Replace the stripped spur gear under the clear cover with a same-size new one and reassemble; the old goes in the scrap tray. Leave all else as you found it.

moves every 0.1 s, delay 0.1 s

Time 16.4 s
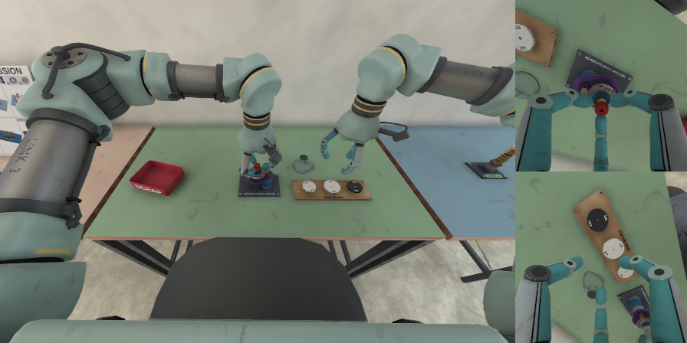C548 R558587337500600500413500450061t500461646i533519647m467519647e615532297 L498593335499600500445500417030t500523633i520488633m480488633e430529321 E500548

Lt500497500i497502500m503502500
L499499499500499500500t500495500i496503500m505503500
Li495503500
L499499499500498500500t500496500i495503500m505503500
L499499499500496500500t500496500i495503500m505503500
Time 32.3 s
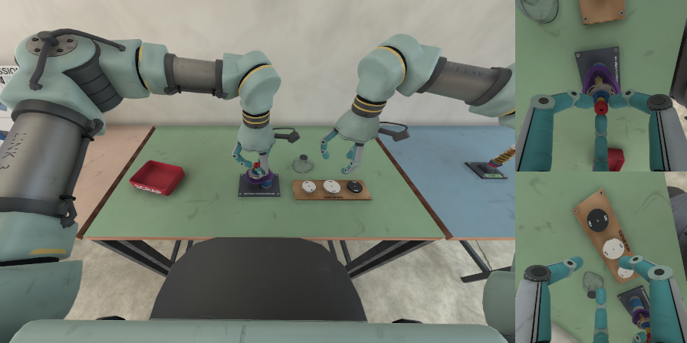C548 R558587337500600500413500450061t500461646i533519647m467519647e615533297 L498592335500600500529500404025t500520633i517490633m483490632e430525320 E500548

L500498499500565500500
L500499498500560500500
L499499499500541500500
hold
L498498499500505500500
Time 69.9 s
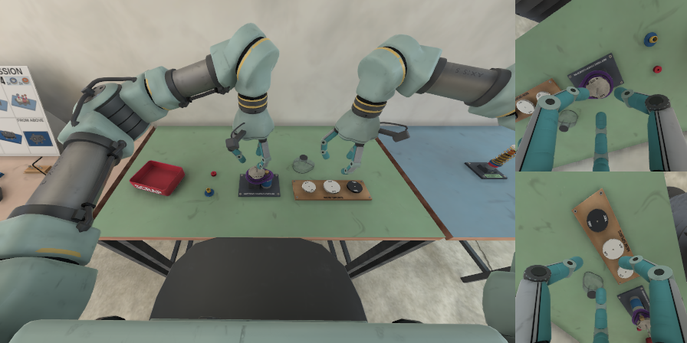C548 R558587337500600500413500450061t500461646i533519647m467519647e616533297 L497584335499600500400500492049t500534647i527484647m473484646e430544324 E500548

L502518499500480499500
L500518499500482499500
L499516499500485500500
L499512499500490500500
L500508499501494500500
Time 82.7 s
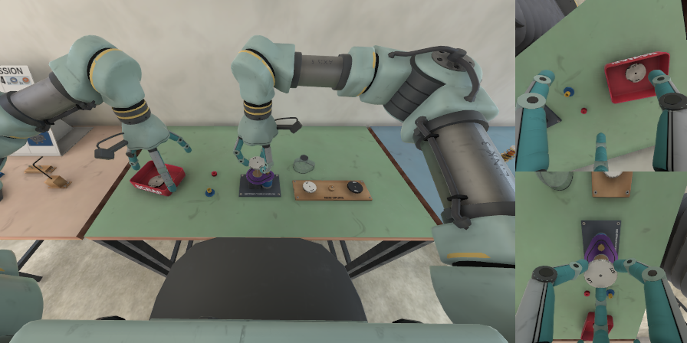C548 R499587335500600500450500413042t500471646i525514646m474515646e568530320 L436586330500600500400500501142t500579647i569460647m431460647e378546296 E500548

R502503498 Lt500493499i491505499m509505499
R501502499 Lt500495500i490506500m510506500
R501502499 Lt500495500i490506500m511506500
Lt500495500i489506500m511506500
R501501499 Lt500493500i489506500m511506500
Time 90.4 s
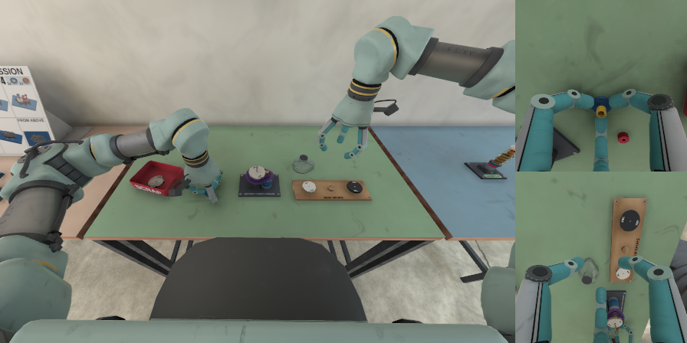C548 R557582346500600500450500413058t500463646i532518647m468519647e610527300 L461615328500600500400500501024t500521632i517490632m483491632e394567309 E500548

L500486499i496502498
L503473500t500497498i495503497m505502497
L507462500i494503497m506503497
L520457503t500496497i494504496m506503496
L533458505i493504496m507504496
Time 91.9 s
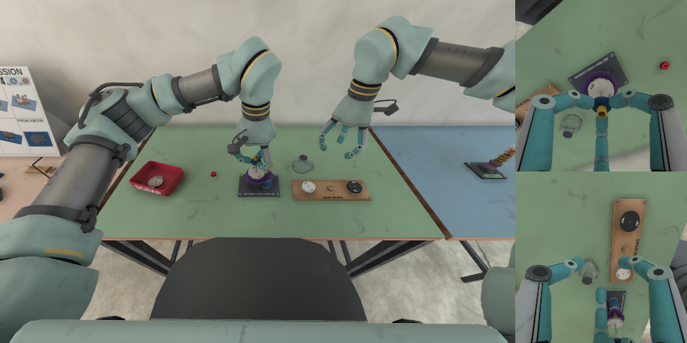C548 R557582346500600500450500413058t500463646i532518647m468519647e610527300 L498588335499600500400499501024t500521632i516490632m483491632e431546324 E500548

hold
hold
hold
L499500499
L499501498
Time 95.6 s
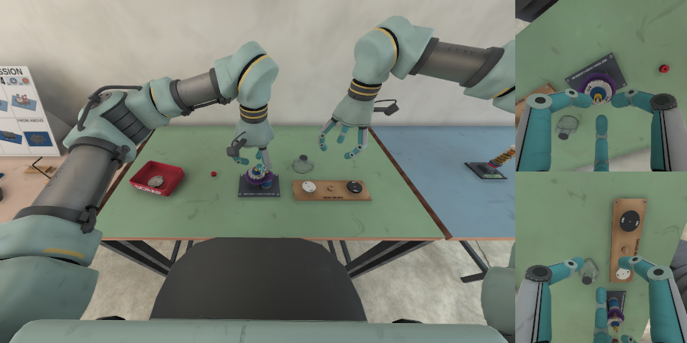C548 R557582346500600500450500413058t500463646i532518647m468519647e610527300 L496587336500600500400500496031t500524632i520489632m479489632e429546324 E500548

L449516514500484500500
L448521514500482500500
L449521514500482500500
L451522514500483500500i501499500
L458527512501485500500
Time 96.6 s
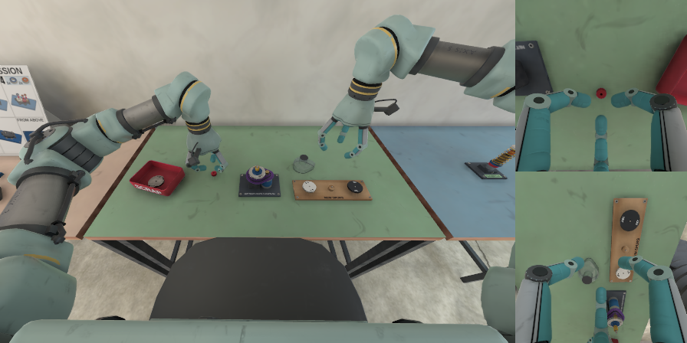C548 R558582346500600500450500413058t500463646i532518647m468519647e611527300 L461605346500600500411500454032t500524632i521488632m479488632e401561313 E500548

hold
hold
hold
L501505499
L501511500
L501516500
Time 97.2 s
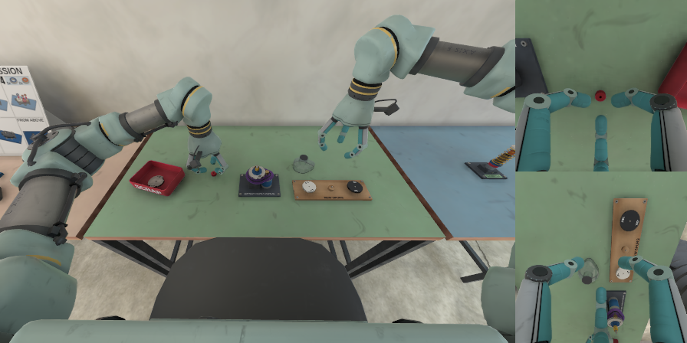C548 R557582346500600500450500413058t500463646i532518647m468519647e610527300 L461607346499600500412499453032t500524632i521488632m479488632e401562313 E500548

L500515500
L500512499
L500509499
L500505499
hold
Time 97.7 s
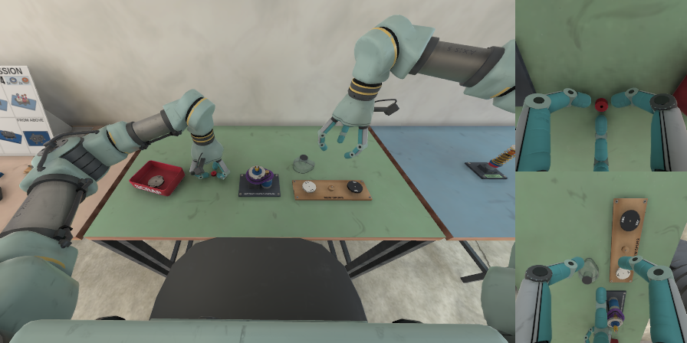C548 R557582346500600500450500413058t500463646i532518647m468519647e610527300 L461614347499600500412499453032t500524632i521488632m479488632e401566313 E500548

hold
hold
Lt500496500i497502500m503502500
Lt500495500m504502500
Li496502500m504502500
Lt500497500i496502500m504502500
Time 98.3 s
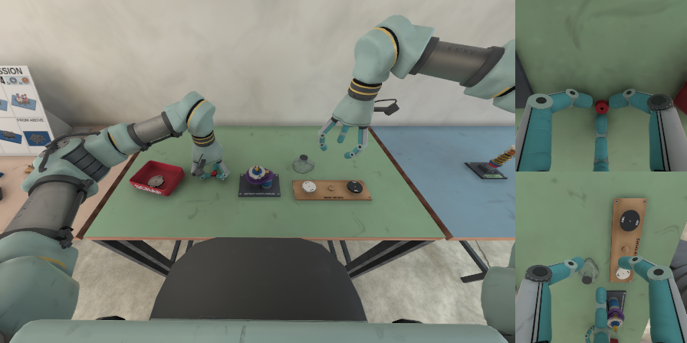C548 R557582346500600500450500413058t500463646i532518647m468519647e610527300 L461614347499600500412499453026t500520632i519489632m482490632e401567313 E500548

Lt500497500m504502500
Li496502500m504502500
Lt500497500i496502500m504502500
Lt500496500m504503500
Lt500501500i500500501m500501500
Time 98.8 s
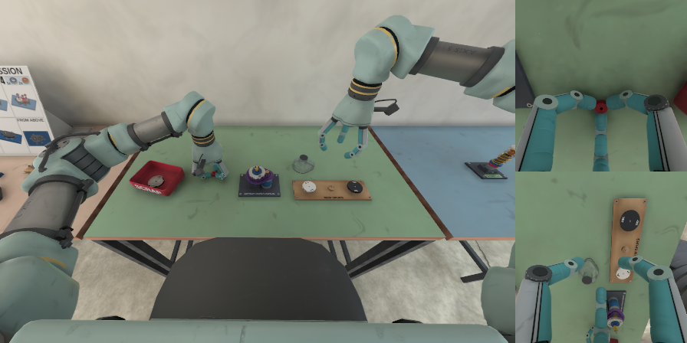C548 R557582346500600500450500413058t500463646i532518647m468519647e610527300 L461614347499600500412499453016t500516632i514492632m487492633e401567313 E500548

Lt500499499i497502498m503502498
Lt500496497i493504495m507504495
Lt500494496i491505493m509505493
L500498499i492504495
L500493499m508504495
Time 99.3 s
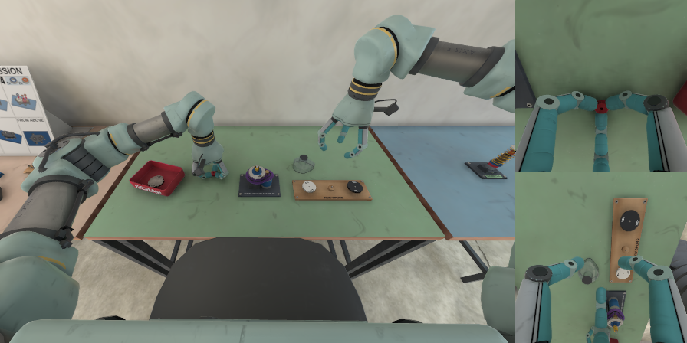C548 R557582346500600500450500413058t500463646i532518647m468519647e610527300 L461614347499600500412499453013t500516632i513493631m488493632e401567313 E500548

L500485498500499499500i493504496
L503473498500497499500
L508463496500494500500
L522458492500491500500
L534459488500488500500
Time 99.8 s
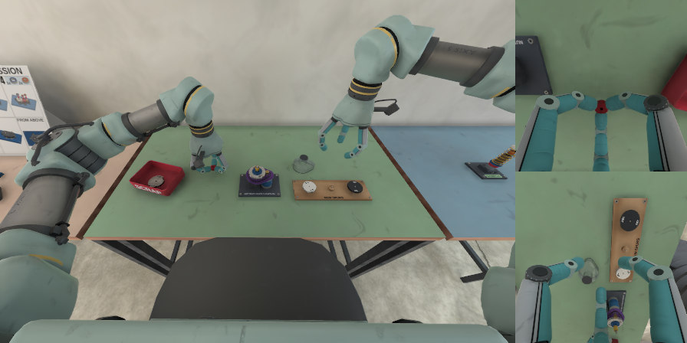C548 R557582346500600500450500413058t500463646i532518647m468519647e611527300 L463604346500600500414500449013t500516631i513493631m488493632e402562314 E500548

L544464485500487500500
L548467484500485500500
L550469484500485500500
L549471483500485500500
L547480484500487500500
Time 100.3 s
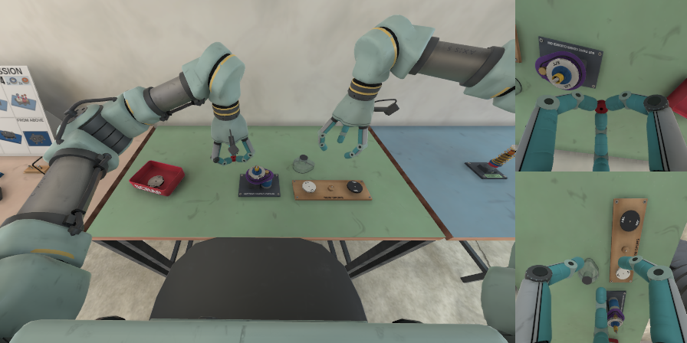C548 R557582346500600500450500413058t500463646i532518647m468519647e610527300 L484589340499600500428500431013t500516631i513493631m488493632e418553321 E500548

L542490485500488500500
L529504490500491499500
L514512494500494499500
L503512497
hold
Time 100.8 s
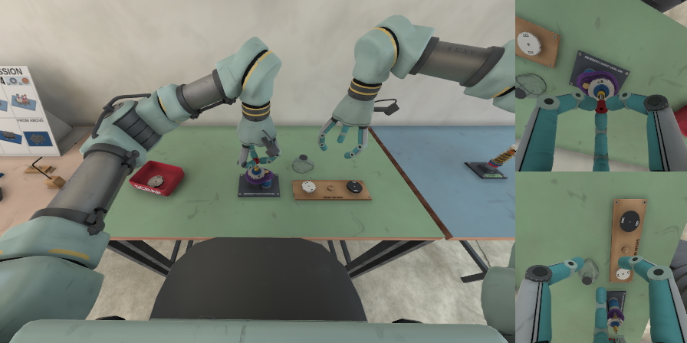C548 R557582346500600500450500413058t500463646i532518647m468519647e610527300 L498588335499600500439500421013t500516631i513493631m488493632e433552325 E500548

L499500499
hold
hold
L499500499
L499501500
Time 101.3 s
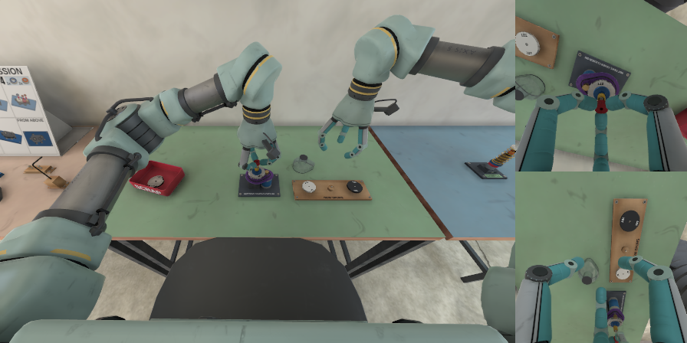C548 R557582346500600500450500413058t500463646i532518647m468519647e610527300 L498589335500600500439500421013t500516631i513493631m488493632e433554325 E500548

L499502500
L499502500
L499502499
L499502499
hold
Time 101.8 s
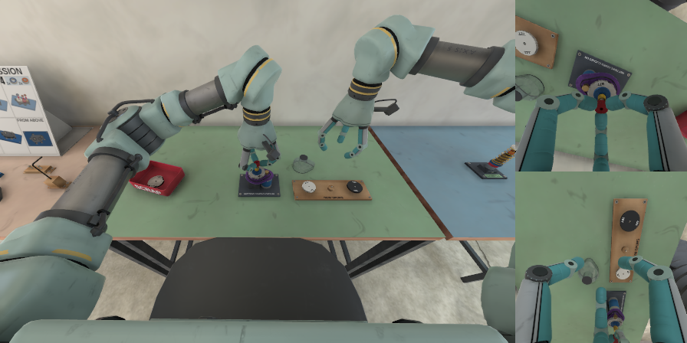C548 R557582346500600500450500413058t500463646i532518647m468519647e610527300 L498590335500600500439500421013t500516631i513493631m488493632e434555325 E500548

L499501499
hold
L499501498
L499501499
L499501499
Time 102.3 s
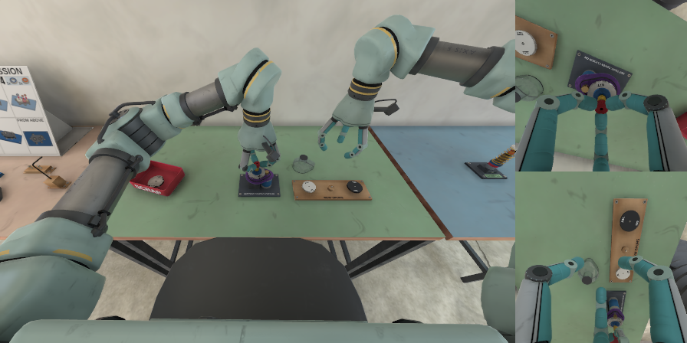C548 R557582346500600500450500413058t500463646i532518647m468519647e610527300 L498591335500600500439500421013t500516631i513493631m488493632e434556325 E500548

L499500499
hold
hold
L499499499500513500500
L499499499500528500500
L499499499500546500500i493505495
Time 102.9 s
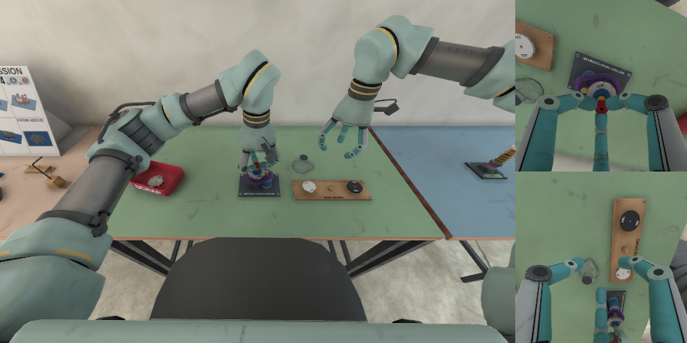C548 R557582346500600500450500413058t500463646i532518647m468519647e610527300 L498592335500600500432500426013t500516631i513493631m488493632e433556325 E500548

L500499498500557500500e496490500
L499499498501564500500
L499500498501565500500
L499499498500566500500
L499499498500565500500
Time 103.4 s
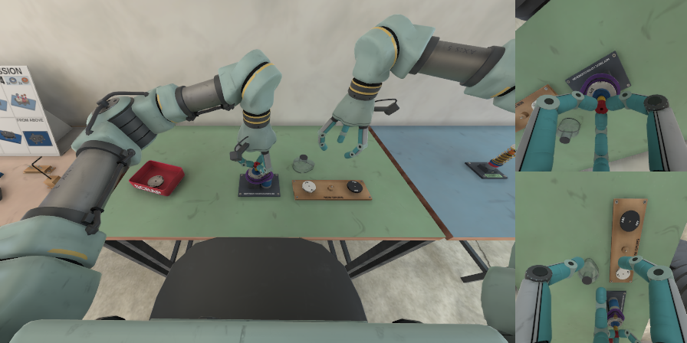C548 R557581346500600500450500413058t500463646i532518647m468519647e610527300 L498591335500600501400500510013t500516631i513493631m488493632e431550324 E500548

L499499498500566500500
L499500498501565500500
L498500498501566500500
L498499499500565500500e497488498
L498499499500566500500
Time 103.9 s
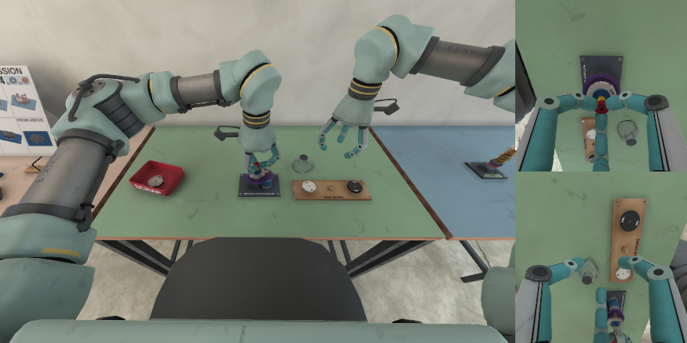C548 R557581346500600500450500413058t500463646i532518647m468519647e610527300 L498592335500600501458500591013t500516631i513493631m488494632e429542324 E500548

L498499499500565500500
L498499499501566500500
L499499499500565500500
L499500499500566500500
L499500500500566500500
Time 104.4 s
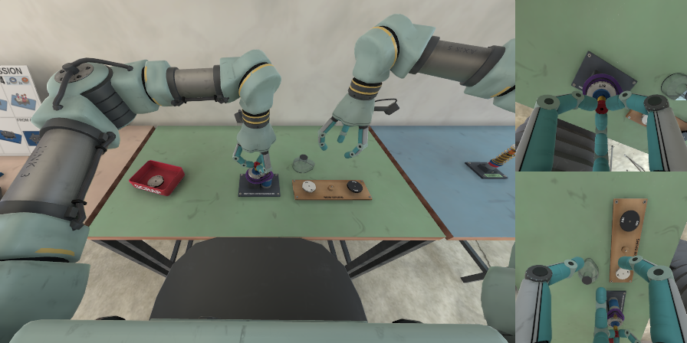C548 R557581346500600500450500413058t500463646i532518647m468519647e610527300 L498591335500600500557500582013t500516631i513493631m488494632e429535322 E500548

L499499500500566499500e500494499
L499499500500565499500
L499500500500565499500
L500500500501566500500
L500500499501566500500
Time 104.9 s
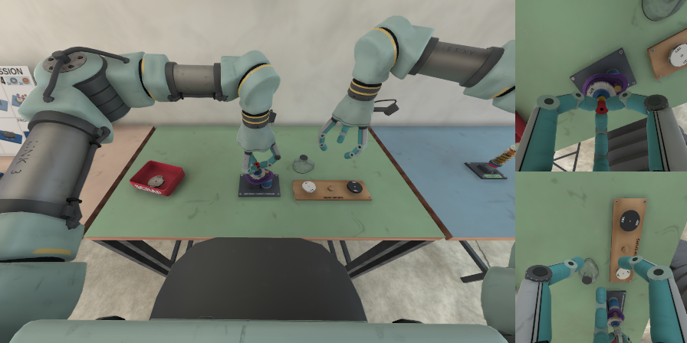C548 R557582346500600500450500413058t500463646i532518647m468519647e610527300 L498592335500600499600500492013t500516631i513493631m488493632e429531321 E500548

L500499499501566500500
L500499499500566500500
L500500499500566500500
L500500499500566500500
L500500499500566500500
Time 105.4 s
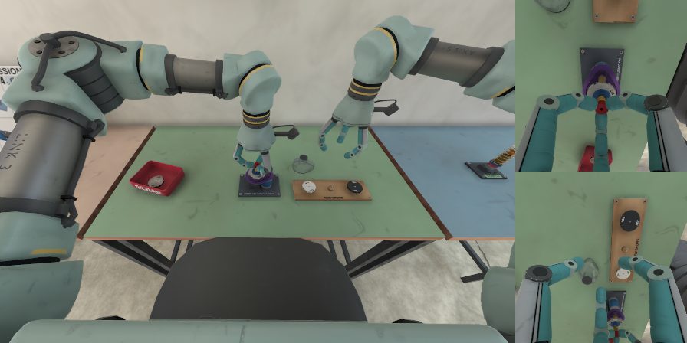C548 R557582346500600500450500413058t500463646i532518647m468519647e610527300 L498592335499600500543500410013t500516631i513493631m488493632e430525320 E500548

L501500498500565500500
L501500498500564500500
L500500498500556500500
L500499498500545500500
L500499498500527500500
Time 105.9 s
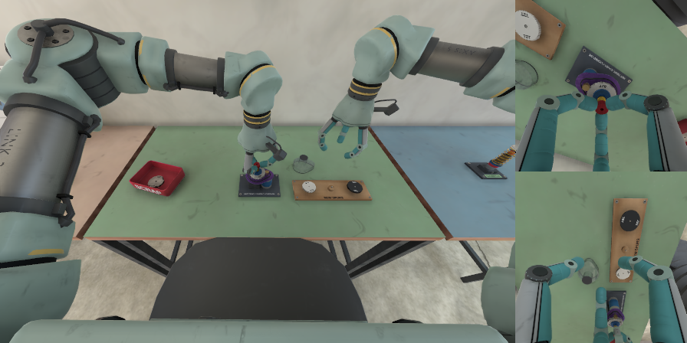C548 R557582346500600500450500413058t500463646i532518647m468519647e610527300 L498592335499600500449500414013t500516631i512493631m488493632e431522319 E500548

hold
hold
hold
L499500498500499500500t500497498i496504497m506503496
L499500498500497500500t500499500i498501499m502501499
L499500498500491500500t500501500i501500500m499500500
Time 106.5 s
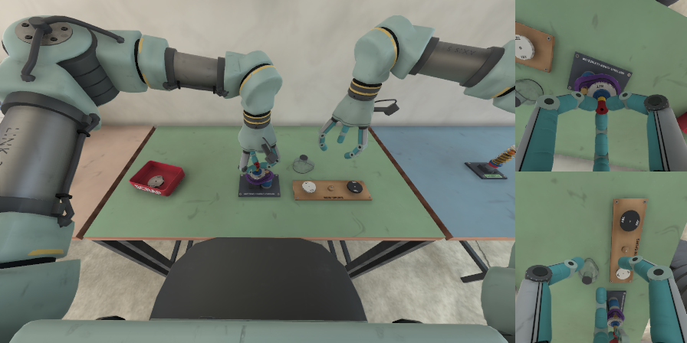C548 R557582346500600500450500413058t500463646i532518647m468519647e610527300 L498592335499600500436500423014t500516631i513493631m488493632e431521319 E500548

L499499498500481500500t500502500i502499500m498499500e499509503
L499499498500464500500t500503500i503498500m498499500
L499500499500448500500t500503500m498499500
L499500499500438500500t500501500
L498499499500434500500
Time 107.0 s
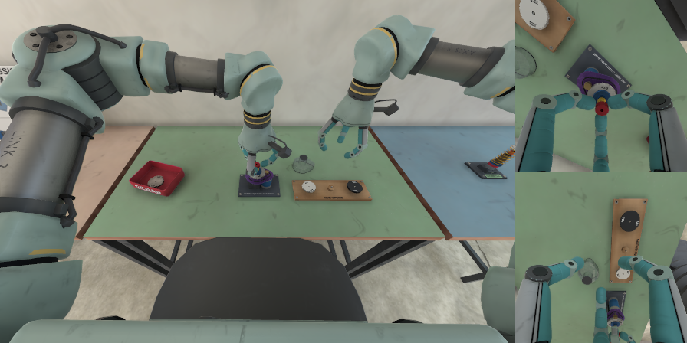C548 R557582346500600500450500413058t500463646i532518647m468519647e610527300 L498592335499600500480500402021t500520632i515491631m485491632e431523319 E500548

L498498499500434500500i501500500m498499500
L498498499500434500500
L499499499500434500500t500501500
L499499499500434500500t500501501i501499501m499499500
L499499498500434500500
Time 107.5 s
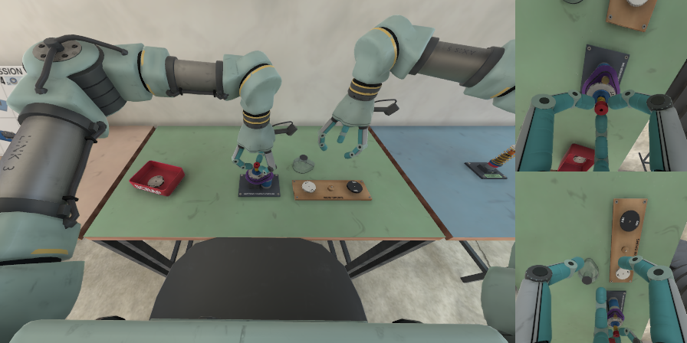C548 R557582346500600500450500413058t500463646i532518647m468519647e610527300 L498592335499600499575500434023t500520631i516491631m483491632e430527320 E500548

L499499498500435500500i501499501
L499499498500435500500
L499499499500435500500
L499499499500434500500e498514503
L499499499500434500500
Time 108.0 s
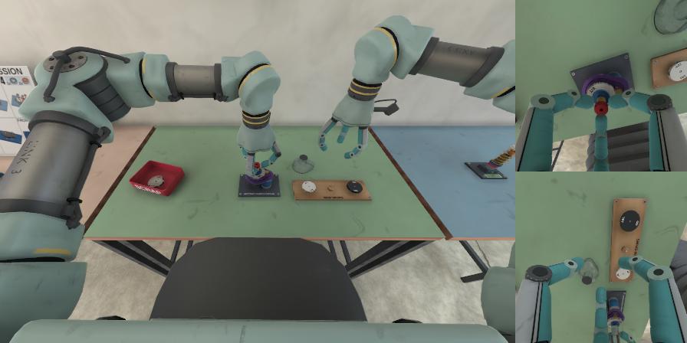C548 R557582346500600500450500413058t500463646i532518647m468519647e610527300 L498592335500600499595500531024t500520632i517490632m482490632e429531321 E500548

L499499498500434500500
L499499498500434500500
L500499498500435500500e501516503
L500499499500435500500
L499499499500435500500
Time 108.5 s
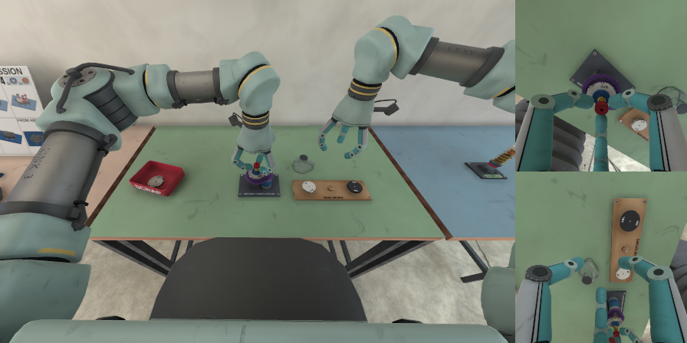C548 R557582346500600500450500413058t500463646i532518647m468519647e610527300 L498592335501600500521500598024t500520632i517490632m482490632e429537323 E500548

L499499499500434500500
L499499499500434500500
L500499499499434500500
L500499500499434500500e506520503
L499499499500435500500
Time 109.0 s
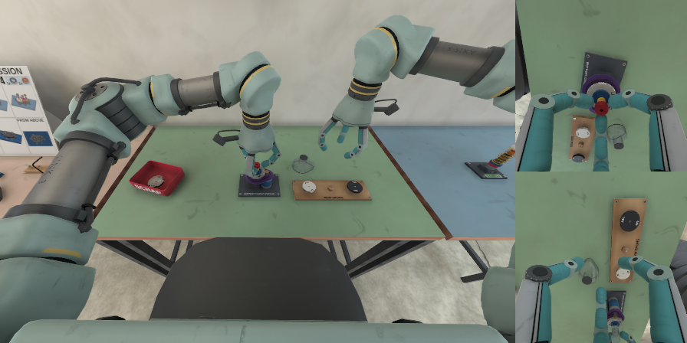C548 R557582346500600500450500413058t500463646i532518647m468519647e610527300 L498592335500600500426500567024t500520632i517490632m482490632e429543324 E500548

L499499499500435500500
L499500499500435500500
L499499500500434500500
L499499500500435500500
L499499499500440500500
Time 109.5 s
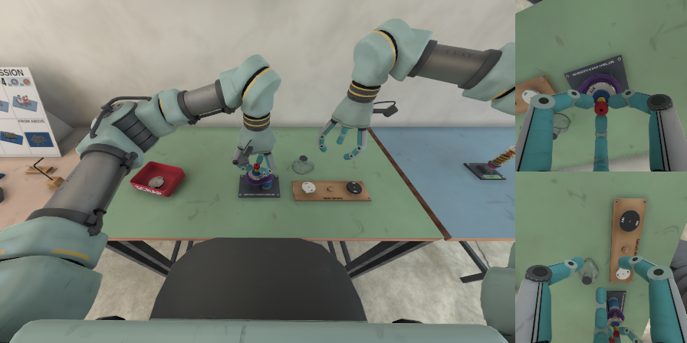C548 R557583346500600500450500413058t500463646i532518647m468519647e610528300 L498593335499600500405500470024t500520632i517490632m482490632e432553324 E500548

L499499499500447499500e505520500
L499499499500458500500
L499499499500476500500
L499498499500491500500
hold
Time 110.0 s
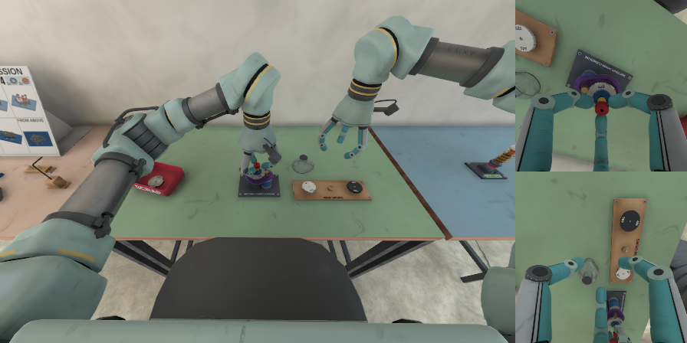C548 R557582346500600500450500413058t500463646i532518647m468519647e610527300 L498593335499600500444500417024t500520632i517490632m482490632e434559324 E500548

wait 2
L499499499500500500500
Lt500496500i497502500m503501500
L499499499500501500500t500495500i496502500m504502500
L499499499500503500500t500495500i496502500
L499499499500508500500t500501500i496502500m504502500
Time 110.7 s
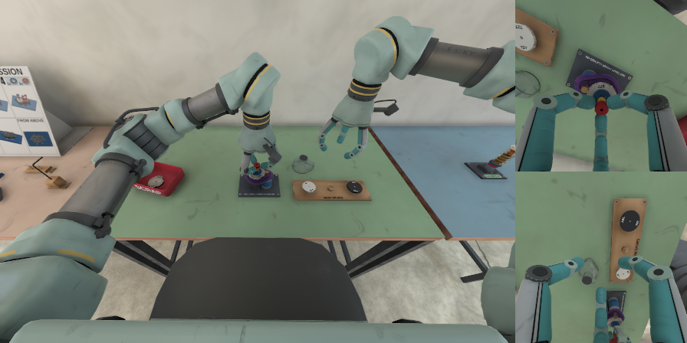C548 R557582346500600500450500413058t500463646i532518647m468519647e610527300 L498593335499600500444500417018t500517633i515491632m485491632e434559325 E500548

L499499499500515500500i498501500m504502500
L499499499500532500500i501500500m504502500
L499499498501549500500t500498499i498502498m502501498
L499499498501561500500t500494498i494504496m505503496
L499499498500565500500t500493496i491506494m507504494
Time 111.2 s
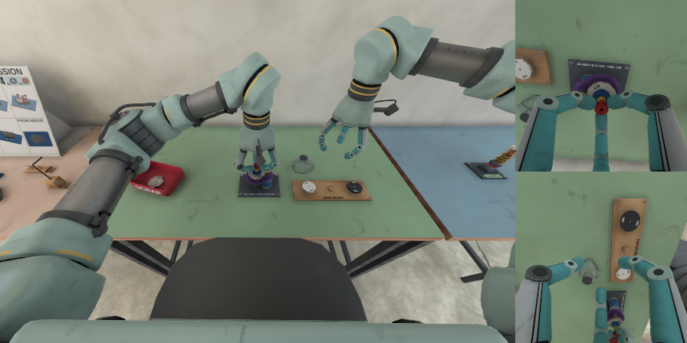C548 R557582346500600500450500413058t500463646i532518647m468519647e610527299 L498593335499600500413500451016t500517632i513492632m488493632e433557324 E500548

L499498498500566500500t500494496i491506494m508504494
L499498498500566500500t500494496i490506493m509505493
L499498498500565499500i490507493m510505493
L499498498500565500500t500494496
L498498499501565500500
